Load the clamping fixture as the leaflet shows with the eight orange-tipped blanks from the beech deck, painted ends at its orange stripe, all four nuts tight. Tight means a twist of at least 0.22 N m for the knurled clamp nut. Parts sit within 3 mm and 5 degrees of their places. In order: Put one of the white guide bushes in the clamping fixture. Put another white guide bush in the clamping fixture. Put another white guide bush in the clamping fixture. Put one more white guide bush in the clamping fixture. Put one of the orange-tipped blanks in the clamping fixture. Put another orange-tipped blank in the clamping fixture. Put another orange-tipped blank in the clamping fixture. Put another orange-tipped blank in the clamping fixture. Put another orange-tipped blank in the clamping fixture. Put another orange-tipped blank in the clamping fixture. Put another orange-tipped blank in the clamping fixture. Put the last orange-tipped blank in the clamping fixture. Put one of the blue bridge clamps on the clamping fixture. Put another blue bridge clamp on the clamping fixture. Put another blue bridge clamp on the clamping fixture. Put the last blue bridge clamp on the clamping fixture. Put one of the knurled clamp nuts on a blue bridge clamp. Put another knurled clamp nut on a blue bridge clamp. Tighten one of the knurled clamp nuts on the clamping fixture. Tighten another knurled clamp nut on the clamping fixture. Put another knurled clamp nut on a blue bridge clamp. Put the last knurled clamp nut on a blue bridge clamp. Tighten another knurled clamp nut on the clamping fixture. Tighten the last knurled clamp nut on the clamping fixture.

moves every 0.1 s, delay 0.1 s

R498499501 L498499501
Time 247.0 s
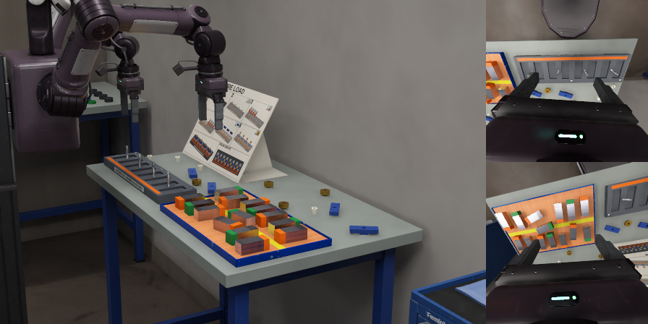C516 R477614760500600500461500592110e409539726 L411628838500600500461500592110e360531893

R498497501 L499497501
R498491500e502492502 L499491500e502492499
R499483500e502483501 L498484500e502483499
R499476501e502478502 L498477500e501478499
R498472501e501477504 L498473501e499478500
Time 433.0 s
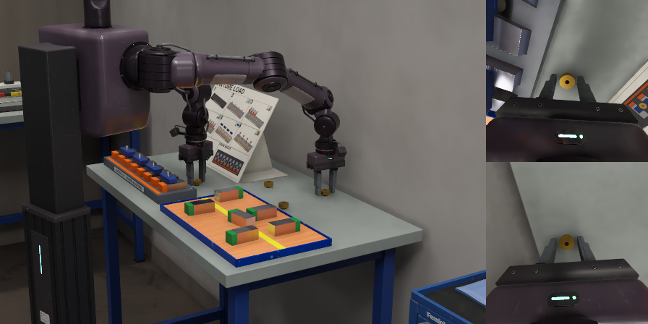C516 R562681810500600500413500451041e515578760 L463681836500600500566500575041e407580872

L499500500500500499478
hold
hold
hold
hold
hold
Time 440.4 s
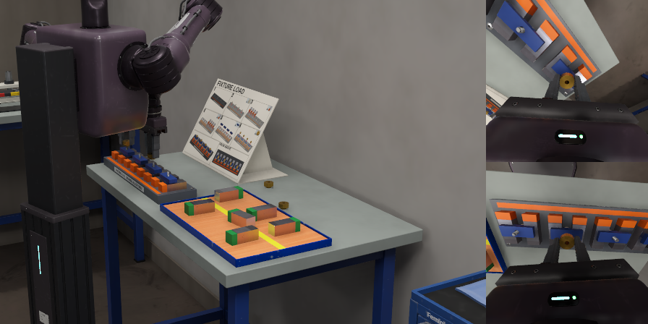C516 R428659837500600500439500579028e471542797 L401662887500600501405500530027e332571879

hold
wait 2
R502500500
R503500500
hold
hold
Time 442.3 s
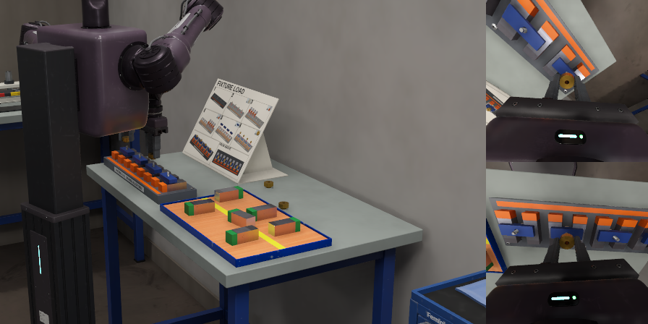C516 R429659837500600500439500579028e471542796 L400659887500600500405500530027e331570878

L500499498
hold
L500502498
L500505499
L500506499500501500500
L500506499
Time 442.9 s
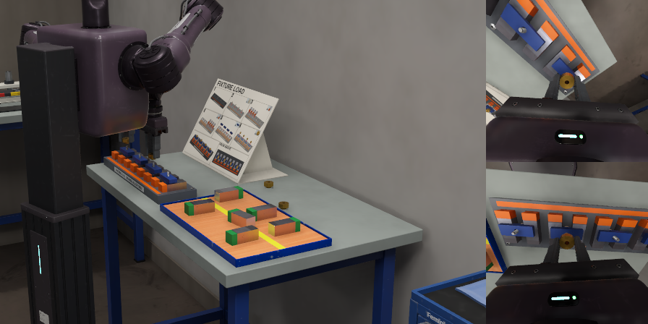C516 R429659837500600500439500579028e471542796 L401660887500600500405500530027e331571878

L500506498
L500506498
L500505498500501500500
L500504498
hold
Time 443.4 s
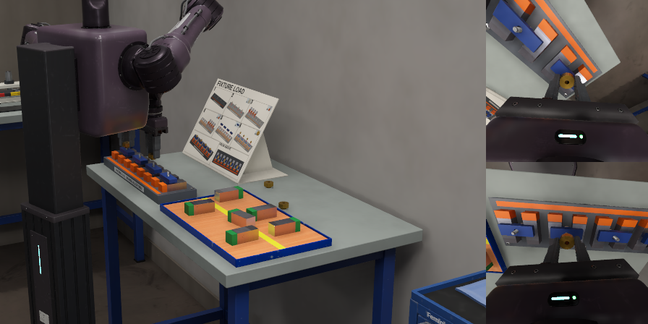C516 R429659837500600500439500579028e471542796 L401664888500600500405500532027e332572879

hold
R501502498500495500500
R501504498500491500500
R500505499500490501500
R500506499501490501500
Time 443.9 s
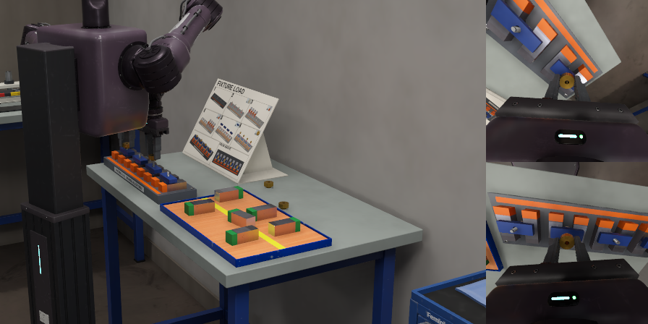C516 R429660837500600500433500575028e471542797 L401664888500600500405500532027e332572879

R500506498501490500500
R500506498500491500500e499508504
R500505499500494500500e503512504
R500504498e503510503
Re501506502
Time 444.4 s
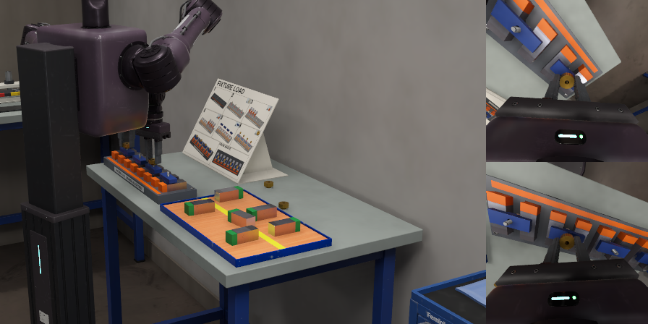C516 R429664837500600500422500562028e471545798 L401664888500600500405500532027e332572879

hold
hold
R500502498500520500500 L500500498500519500500
R499502497500540500500 L500500498500539500500
R499502497500550500500 L500500498500550500500
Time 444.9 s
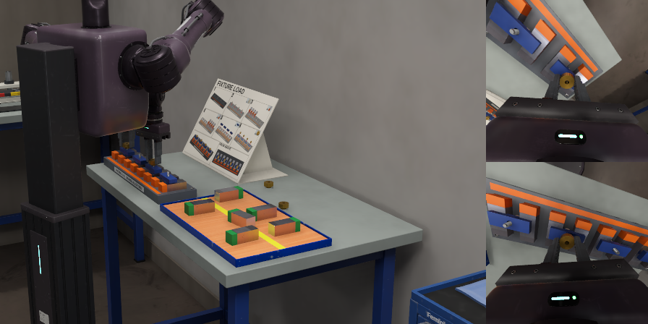C516 R429664837500600500436500577028e474548798 L401664888500600500413500550027e332572879

R499501498500555500500e506511501 L500500498500555500500e502496501
R499501498500558500500e511522501 L500500498500557500500
R499501498500558500500 L500500498500558500500
R499501498500558501500 L500500498500558500500
R499501499501558500500 L501500498500558500500
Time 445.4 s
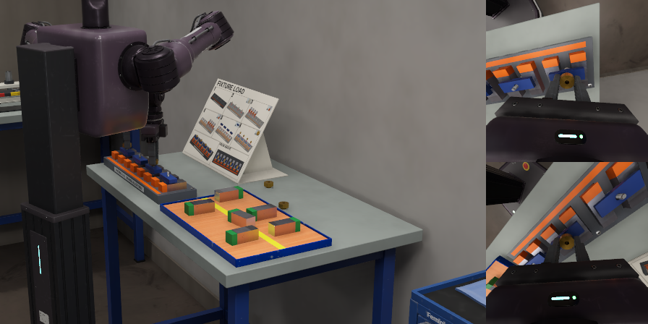C516 R429664837500600500534500594027e481559798 L401664888500600500500500600027e332571879

R499501499501559500500 L500500498500558500500
R499501499501558501500 L500500498500558500500e504496501
R499501499501558501500 L500500498500558500500
R500502500501558500500e501506500 L500500498500558500500
R500502500501558500500 L500500497500558500500e504498501
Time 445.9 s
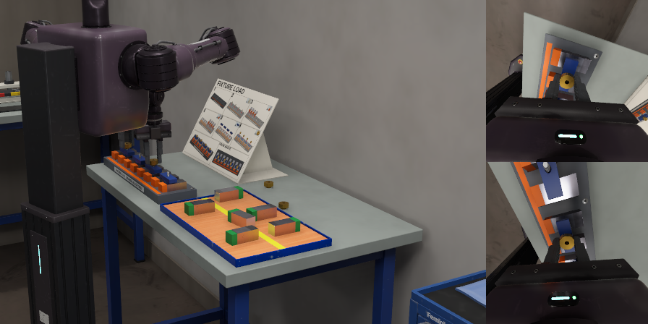C516 R429664837500600500599500513027e484567797 L401664888500600500589500546027e332570879

R500502500501558500500e501503500 L500500497500558500500
R501502500501559500500e498499501 L500500497500558500500
R501502500500558500500e498500501 L500500497500558500500
R501502499500558500500e498500501 L500500497500558500500
R501502499501559500500e500501500 L500500498500558500500
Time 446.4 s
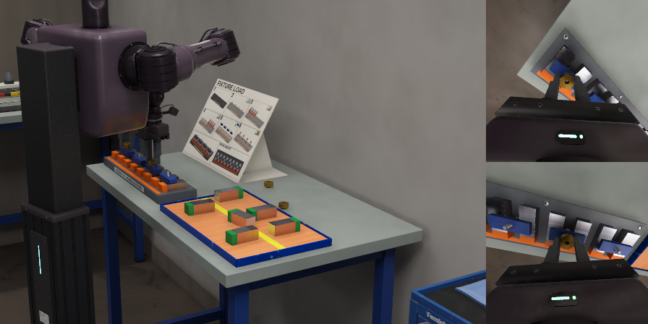C516 R428664837500600500558500418027e484567797 L401664888500600500582500443027e333568879

R502502499500558500500e498501501 L500500498500558500500
R502502499500558500500e498502501 L500500498500558500500
R502502499500559499500e499501501 L499500498500558500500
R502502498500558500500e500504500 L499500498500558500500
R502502498500558500500e500503500 L499500498500558500500
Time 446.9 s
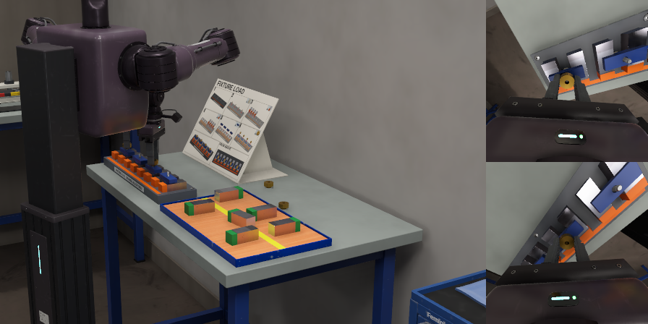C516 R428664837500600500454500411027e484567797 L401664888500600500486500401027e334567879

R501502498500557499500e497500502 L499500498500556500500
R501502497500554500500e498501501 L500500498500552500500
R501502497500546500500 L500500498500545500500
R501502497499527500500 L500500498500527500500
R501501497500510500500 L500500498500509500500
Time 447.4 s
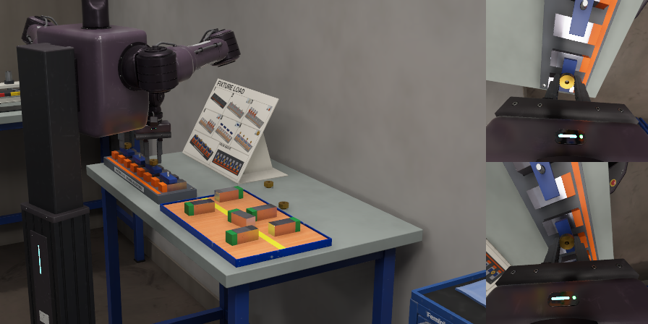C516 R429664837500600501401500485027e485569797 L401665888500600500412500453027e334566879

hold
hold
R500502497499500500512 L500500498500500500512
hold
hold
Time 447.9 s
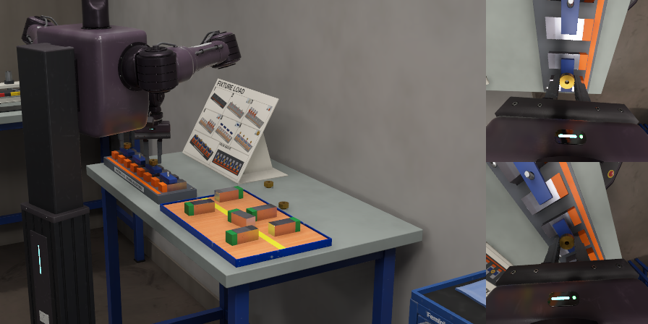C516 R429664837500600500401500489027e484569797 L401665888500600500410500456027e334566879

hold
R500499499500497500500 L500498499500496500500
R500498498500481500500 L500498499501480500500
R500498498501463500500e494485502 L500498499501462500500
R500498499501451500500 L500498499500451500500
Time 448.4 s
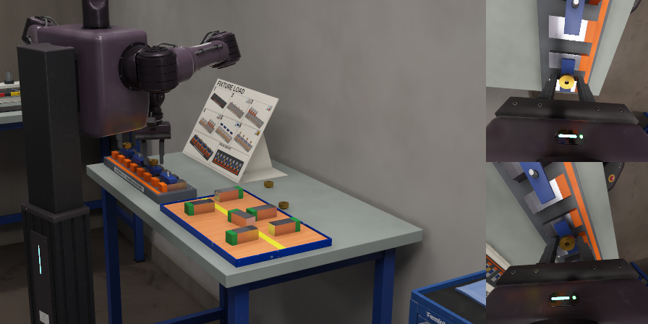C516 R429665837500600500405500469039e484566797 L401665888500600500422500438039e334567879

R500499499500445500500 L499499499500446500500e502500501
R500500499500444500500 L500499499500443500500
R500499499500443500500 L500499498500443500500
R500499498500443500500 L500500498501443500500
R500499498500443500500e488481501 L500499499501443500500e501501500
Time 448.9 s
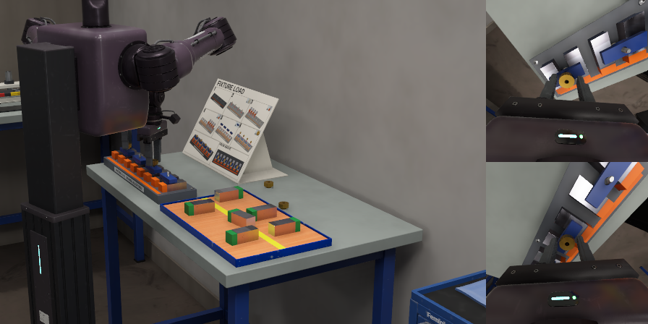C516 R429664837500600500469500405039e480558798 L401664888500600500504500400039e333567879

R500499498501443500500e489484501 L500499499500443500500
R501499499501443500500e493493501 L500499498500443500500
R501500499500443500500e498500501 L500499498500443500500
R500500498500443500500e500503501 L500499499500443500500
R500499498500443500500e499501501 L500499499501443500500
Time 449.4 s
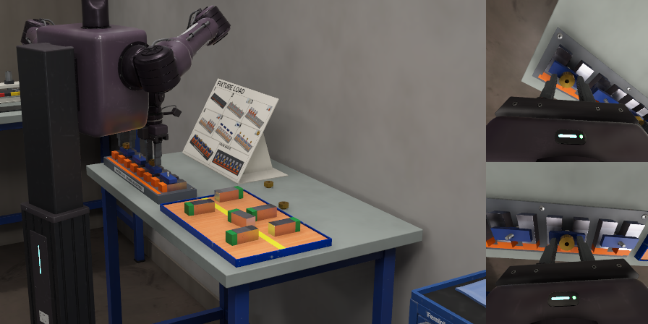C516 R429665837500600500570500429039e476552798 L401664888500600500590500457039e333568879

R500499498500443500500e498501501 L500499498501443500500
R499499499500443500500e501502500 L500499498500443500500
R499499499500443500500e501501500 L500499499500443500500
R500500499500443500500e498500501 L500499499500442500500
R500500499500443500500e501501500 L500500498500442500500
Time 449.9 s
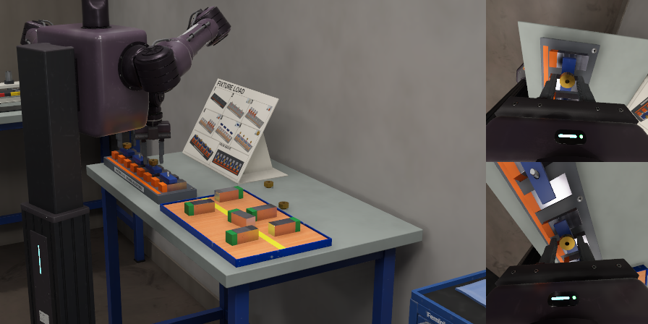C516 R429664837500600500592500539039e476552798 L401664888500600500573500569039e332570879

R500499498500443500500e501502500 L500499499500443500500
R500499498500443500500e500499500 L500499499500443500500
R500500499500443500500e499500501 L500499498500443500500
R500500499500443500500e500502501 L500499498500443500500
R500499498500443500500e499499500 L500499499500443500500
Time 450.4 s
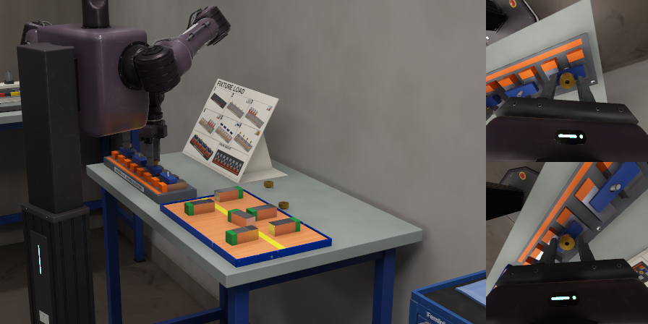C516 R429664837500600500507500600039e476552798 L401664888500600500472500596039e332570879

R500499498500444500500 L500499499500444500500
R500500498500447500500 L500499498500448500500
R500499499500455500500 L499499498500456500500
R500499499500474500500 L499499499500473500500
R501499499500491500500 L500499499
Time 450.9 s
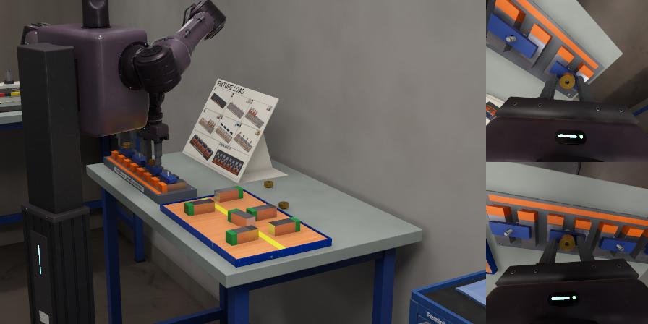C516 R429664837500600500424500565039e472546798 L400664888500600500406500535039e332572879

hold
hold
hold
hold
R499499498
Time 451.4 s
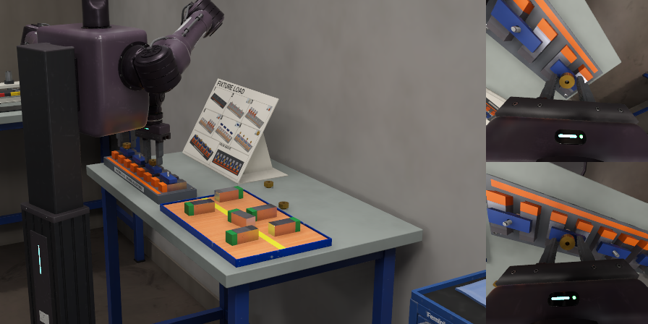C516 R429664837500600500422500562039e472546798 L401664888500600500405500532039e332572879

R499499497
hold
hold
hold
R500499499500500500477 L500499499500500500477
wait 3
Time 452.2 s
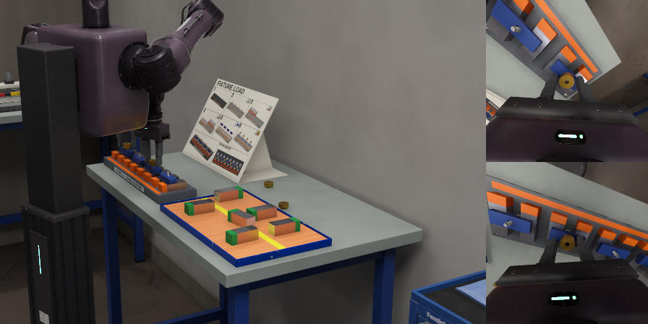C516 R429664837500600500422500562039e472546798 L401664888500600500405500532038e332572879

hold
L500499498
R500500498
hold
R500500498501511500500 L500499498500510500500
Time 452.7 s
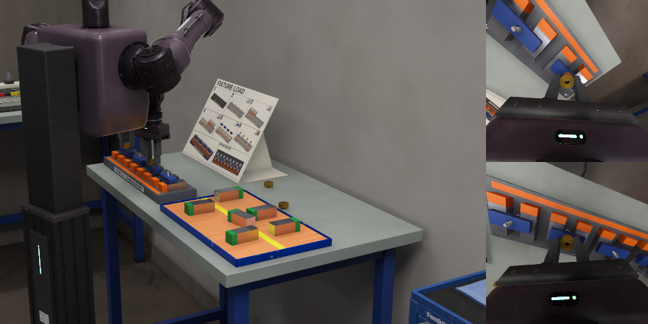C516 R429664837500600500422500562027e472546798 L401664888500600500405500532027e332572879

R500500498500529500500 L500499498500529500500
R500500498500544500500 L500499498500544500500e502496500
R500500498500553500500 L500499498500552500500
R500500498500557500500 L500499498500556500500
R500500498500557500500 L500499498500557500500
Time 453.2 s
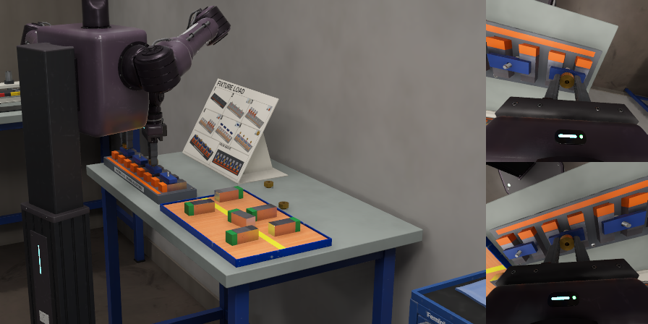C516 R428664837500600500493500600027e478554798 L401664888500600500458500591027e332571879

R501500497500557500500 L500499498500557500500e502498501
R501500497500557500500 L500499498500557500500
R500500497500557500500 L500499498500557500500
R500500497500557500500 L500499498500557500500e503497501
R500500497500557500500 L500499498500557500500
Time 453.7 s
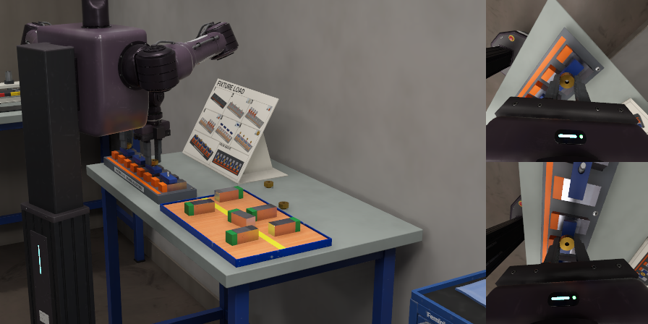C516 R429664837500600500585500553027e483564797 L401664888500600500561500579027e332570879

R500500496500557500500e501508500 L500499498500558500500
R500500496500557500500e500504500 L500499498500558500500e503497501
R500500496500557500500e500501500 L500499498500557500500
R499500496500557500500e498501501 L500499498500557500500
R499500496500557500500e498500501 L500499498500557500500
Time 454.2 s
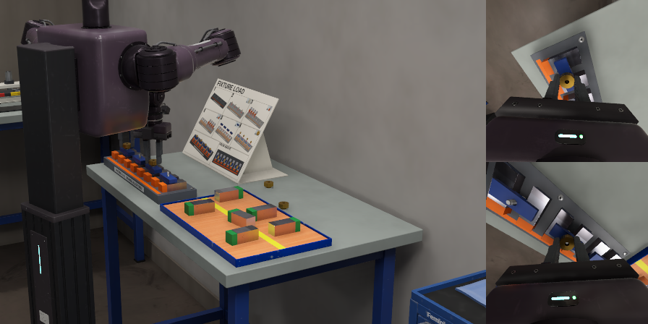C516 R429664837500600500586500449027e484567797 L401664888500600500598500482027e333569879

R499500496500557500500e499500501 L500499498500557500500
R499500496500557500500e499501501 L500499498500557500500
R499500497500557500500e499500501 L500499498500558500500
R499500497500556500500e499503501 L500499498500557500500
R498500497500557500500e499501501 L500499498500557500500
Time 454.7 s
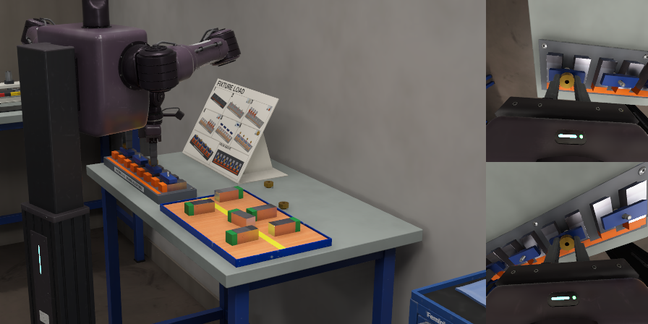C516 R429664837500600500495500400027e484567797 L401665888500600500530500404027e333567879

R498500497500557500500e499501501 L500499498500557500500
R499500497500557500500e498500501 L500499498500557500500
R499500498500557500500e499499501 L500499498500558500500
R499500498500554500500e499499501 L500499498500555500500
R499500498501550500500 L500500498500550500500
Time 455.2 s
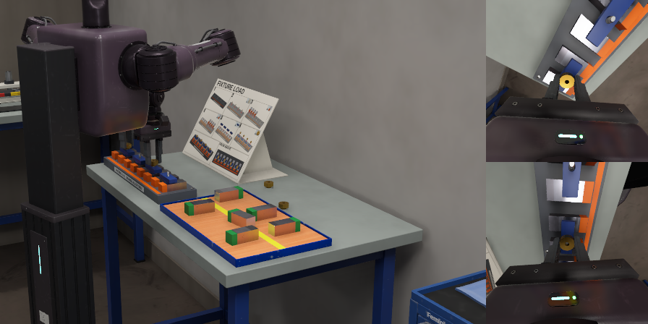C516 R429664837500600500410500457027e484567797 L401665888500600500430500429027e334566879

R499500498500536500500 L500499498500536500500
R499500498500517500500 L500499498500517500500
hold
hold
R499500498500499500512 L500499498500500500512
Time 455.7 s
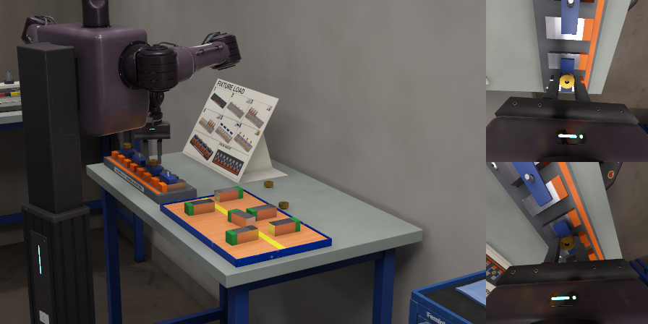C516 R429664837500600500401500489027e485570797 L401665888500600500410500456027e334566879

Re499498501
hold
hold
hold
hold
hold
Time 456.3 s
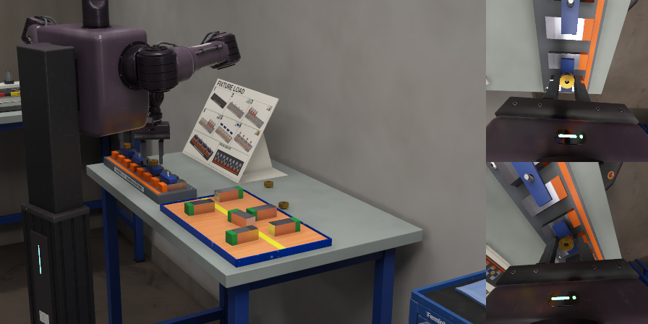C516 R428665837500600500401500489039e484569797 L401665888500600500410500456027e334566879

hold
R501499499500497500500 L500499499500496500500
R500499499500481500500 L500500499500480500500
R500500499500463500500e495487502 L500500499500463500500
R500500499500451500500 L499499499500451500500e501500500
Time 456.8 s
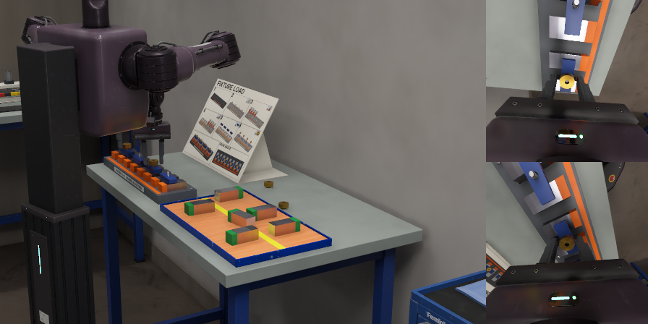C516 R429665837500600500405500469039e483567797 L401665887500600500422500438039e333567879

R500499499500446500500 L499498499501445500500
R500498498500443500500 L500498498501443500500
R500499498501443500500e491481502 L500499498500443500500
R500500498500443501500 L500500499500443500500
R500499499500443500500 L500500499500443500500
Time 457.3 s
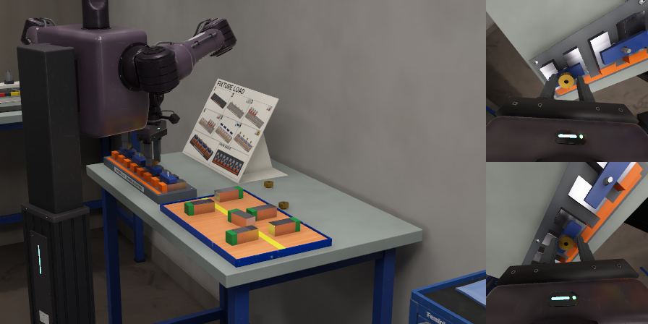C516 R429665837500600500479500402039e479557798 L401664888500600500514500401039e333567879

R500499499500443500500 L500499498500443500500
R500499499500443500500e493491501 L500499498500443500500
R500499499500443500500e500500500 L500499498500443500500
R500499498500443500500e501503500 L500499499500443500500
R500500498500443500500e499500500 L500499499500443500500e502500502
